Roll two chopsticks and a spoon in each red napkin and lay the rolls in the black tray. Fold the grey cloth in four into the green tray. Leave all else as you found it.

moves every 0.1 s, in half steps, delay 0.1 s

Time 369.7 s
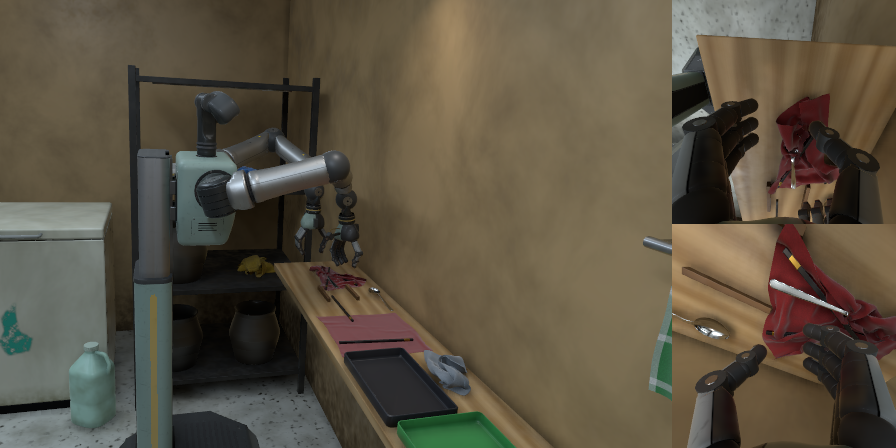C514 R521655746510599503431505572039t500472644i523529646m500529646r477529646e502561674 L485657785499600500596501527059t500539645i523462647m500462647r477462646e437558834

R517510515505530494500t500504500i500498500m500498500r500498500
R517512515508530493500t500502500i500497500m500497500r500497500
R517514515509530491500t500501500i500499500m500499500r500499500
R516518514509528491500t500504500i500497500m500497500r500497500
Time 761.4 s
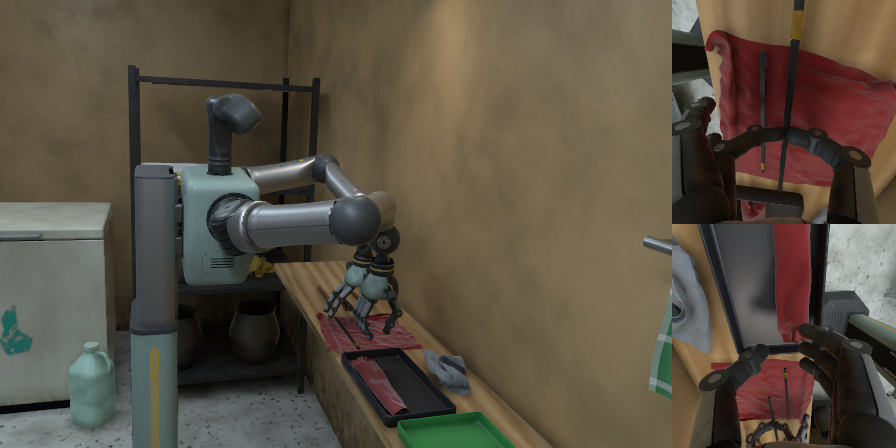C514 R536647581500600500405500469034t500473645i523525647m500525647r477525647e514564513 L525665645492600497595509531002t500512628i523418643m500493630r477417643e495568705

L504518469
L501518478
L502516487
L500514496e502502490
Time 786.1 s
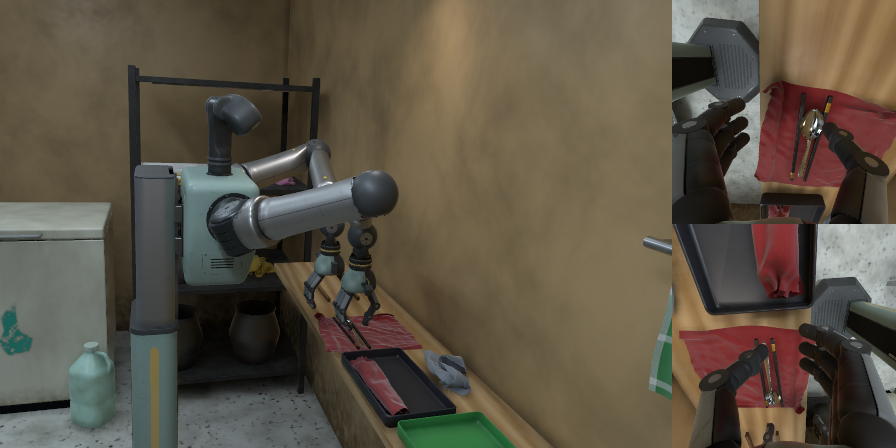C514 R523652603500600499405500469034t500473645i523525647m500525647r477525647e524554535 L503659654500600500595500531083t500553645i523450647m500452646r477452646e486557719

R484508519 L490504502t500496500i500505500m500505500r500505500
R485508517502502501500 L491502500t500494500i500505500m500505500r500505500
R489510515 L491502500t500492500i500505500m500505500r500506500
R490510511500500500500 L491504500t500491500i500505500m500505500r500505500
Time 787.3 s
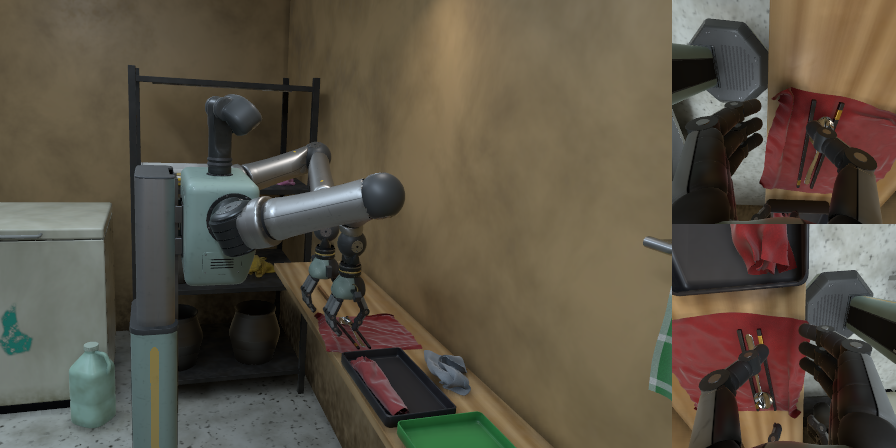C514 R517660609500600500405500469034t500473645i523525647m500525647r477525647e528558543 L500663655500600500595500531048t500534645i523467647m500468646r477468646e487560720

R492522503 L496516498t500498500i500501500m500501500r500501500
R493522501 L497516501t500494499i500503500m500503500r500503500
R493522501 L497516501t500497500
R493520501 L496516500t500495500i500505500m500505500r500504500
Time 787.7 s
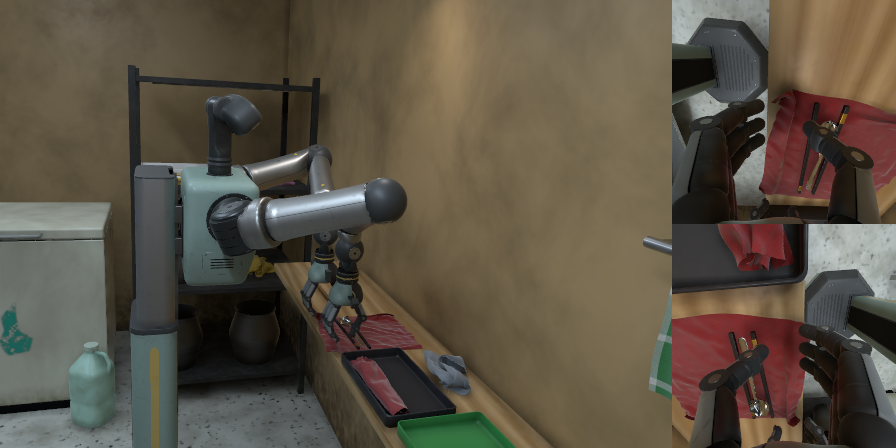C514 R516664610500600500405500469034t500473645i523525647m500525647r477525647e530560545 L500666655500600500595500531042t500530645i523470647m500471646r477471646e487561720

R495518502 L496514500t500496500i500505500m500505500r500504500
R495516502 L496512500t500495500i500505500m500505500r500504500
R495514502 L497510501t500499500i500501500m500501500r500501500
L497508501t500497500i500502500m500501500r500501500
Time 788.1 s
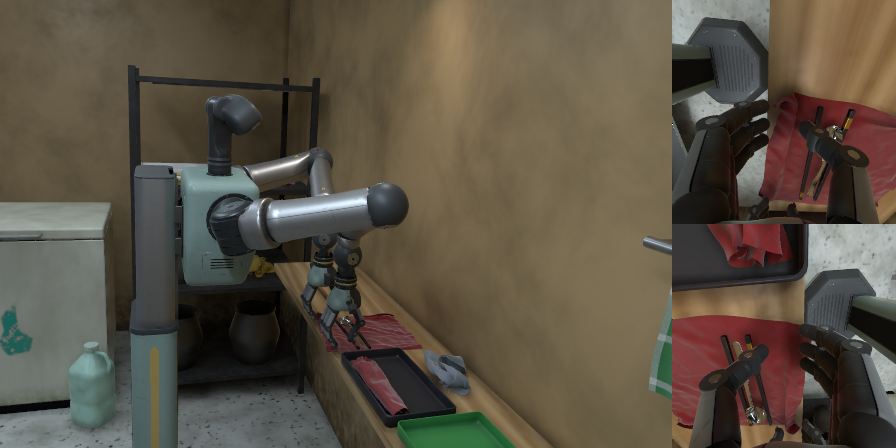C514 R515668610500600500405500469034t500473645i523525647m500525647r477525647e531562546 L499668655500600500595500531032t500526645i523475647m500476646r477476646e488563719

R497504501 Lt500499500m500501500
Li500501500
L498500499t500496499i500502500m500503500r500502500
Lt500499500m500501500
Lt500497500m500501500r500501500
Lt500501500r500501500
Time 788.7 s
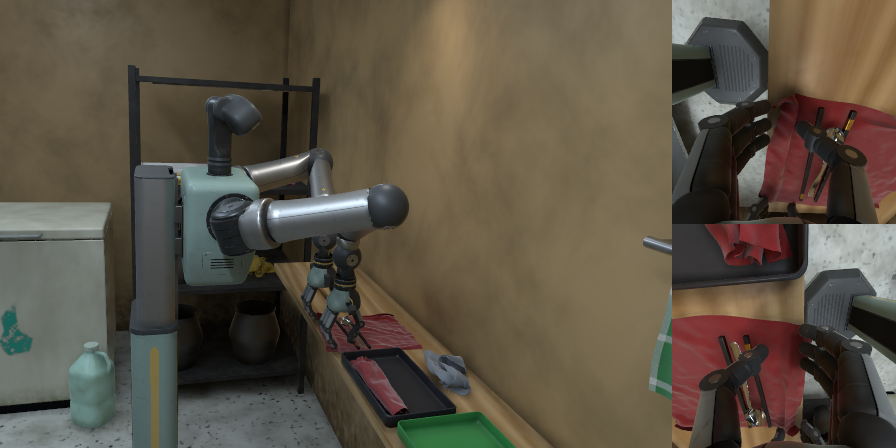C514 R515668610500600500405500469034t500473645i523525647m500525647r477525647e531563547 L499669655500600500595500531027t500523644i523478646m500478646r477478646e488564719

R497500501
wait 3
R499506502 L498506499
R499510502 L498510499
R499512502 L499512502
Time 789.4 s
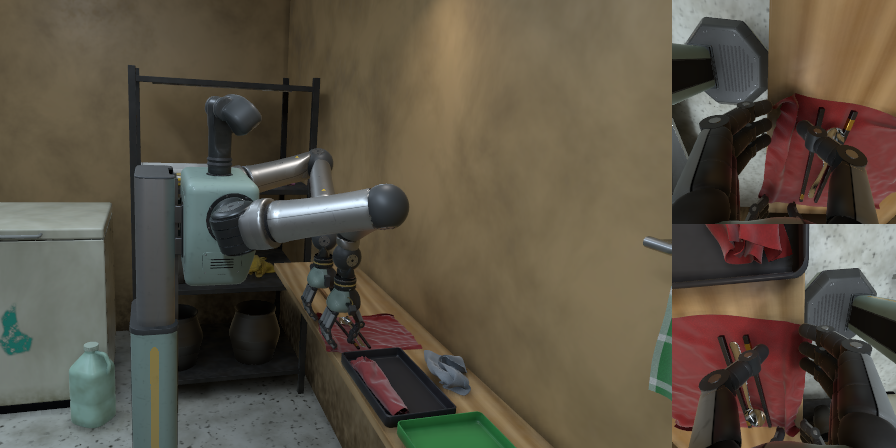C514 R515669610500600500405500469034t500473645i523525647m500525647r477525647e531564547 L499670654500600500595500531028t500524644i523478646m500478646r477478646e489565719

R499512502 L499514502
R498512499 L500514500
R498512499 L500514500
R500510500 L500512500e502500501
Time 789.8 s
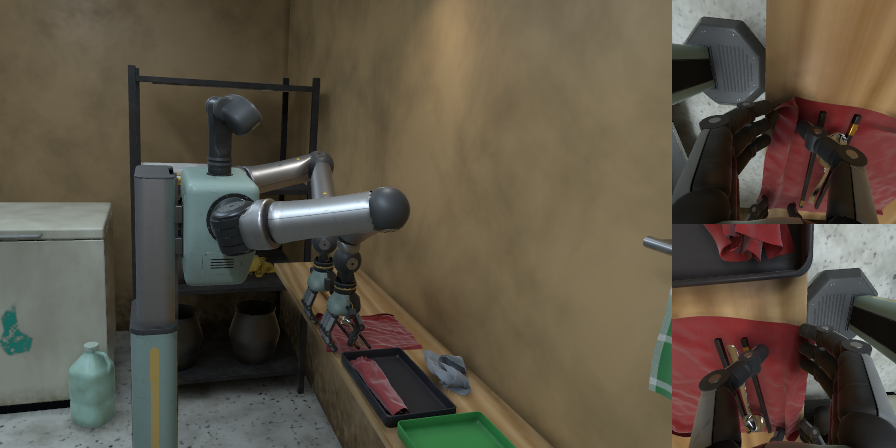C514 R515672610500600500405500469034t500473645i523525647m500525647r477525647e532565548 L499672655500600500595500531028t500524644i523478646m500478646r477478646e489567719

R499506502 Le501496498
Lm500499500
L497506501t500500501
Rm500500499
Lt500499500i500501500m500501500
Lt500495499i500503500m500503500r500502500
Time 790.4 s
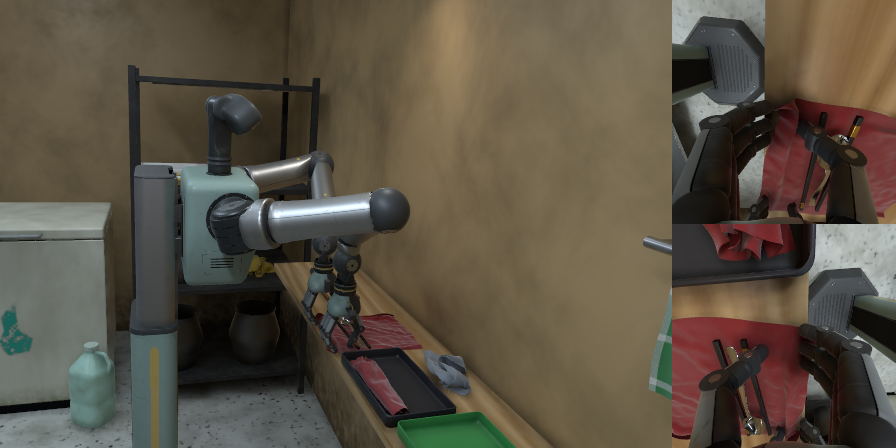C514 R516672611500600500405500469034t500473645i523525647m500525646r477525647e532566548 L499673655500600500595500531028t500523645i523478646m500478646r477478646e489566718

R498504499 Lt500493498i500504499m500504499r500503499
hold
Lt500498500i500503500m500502500r500502500
Li500501501
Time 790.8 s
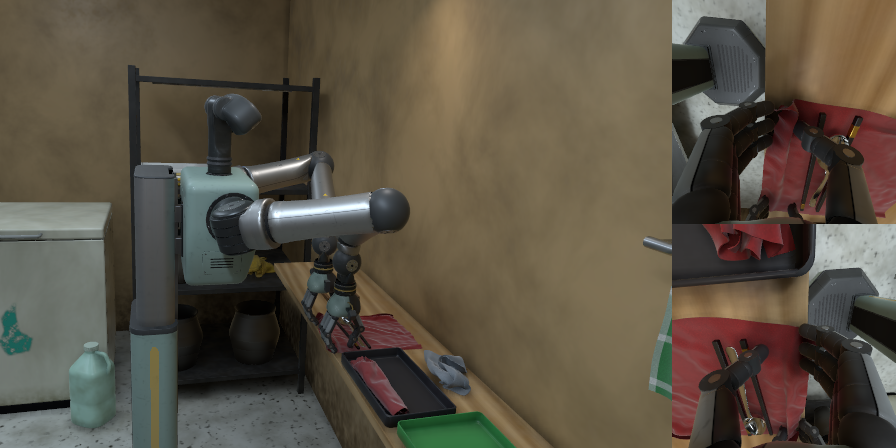C514 R516672611500600500405500469034t500473645i523525647m500525646r477525647e532566548 L499673655500600500595500531019t500518643i523481645m500482645r477480645e489566718

Rt500502500i500498500m500499501r500498500
R500504500i500499500m500500501r500499500 L502504501i500501500
R502504501t500506498i500497499m500498499r500497499 L504504502t500499500i500502500m500501500r500501500
R504504502t500510497i500495499m500496499r500495499 Lt500495499i500504500m500503500r500503500
R504504502t500510497i500495499m500495499r500495499 L503504504t500494498i500505499m500504499r500504499
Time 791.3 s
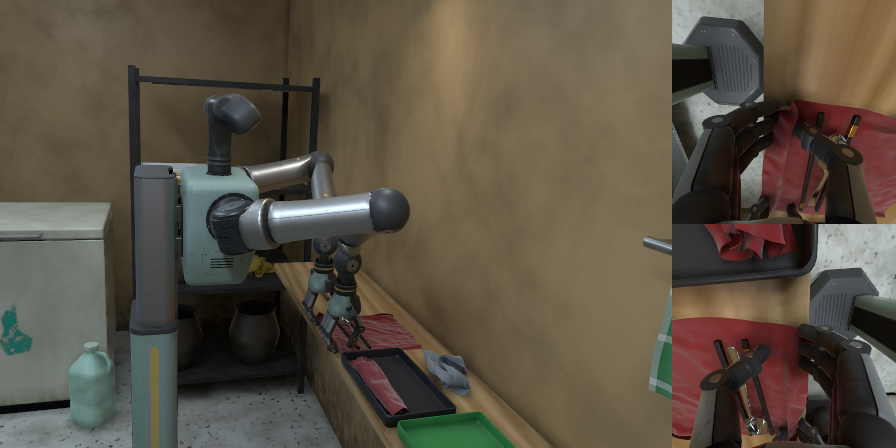C514 R516672611500600500405500469030t500476644i523523646m500524646r477523646e532566548 L500673655500600500595500531018t500518644i523482646m500482646r477482646e489566718

R504502502i500496499r500496499 L503504504t500494498m500504499r500504499
R504502502t500505499i500496499m500497499r500496499 L503504504t500495498i500504499m500504499r500504499
R504502502t500504500m500497500 L504502502
R504500502t500503500i500497500m500497500r500497500 L504502502
